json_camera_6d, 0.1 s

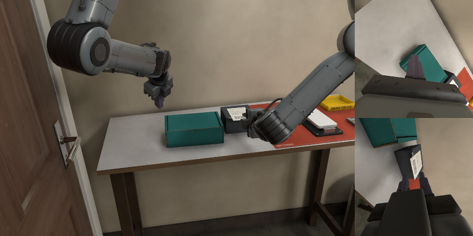R 255 8 1040, -4 -9 100, -9 -99 -9, 30. L -68 -53 1051, -4 61 79, 71 -54 46, 0. Base. Camera 565, -7 -90 -43
{"right": {"position": [0.255, 0.008, 1.040], "rotation": [-0.995, 0.091, -0.029, -0.088, -0.992, -0.092], "gripper": 0.030}, "left": {"position": [-0.068, -0.053, 1.051], "rotation": [-0.708, -0.573, 0.414, 0.706, -0.543, 0.455], "gripper": 0.000}, "base": [0.000, 0.000, 0.000]}

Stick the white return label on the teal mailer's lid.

{"right": {"position": [0.255, 0.007, 1.040], "rotation": [-0.995, 0.091, -0.029, -0.088, -0.992, -0.092], "gripper": 0.030}, "left": {"position": [-0.073, -0.053, 1.057], "rotation": [-0.530, -0.657, 0.537, 0.848, -0.409, 0.337], "gripper": 0.000}, "base": [0.000, 0.000, 0.000]}
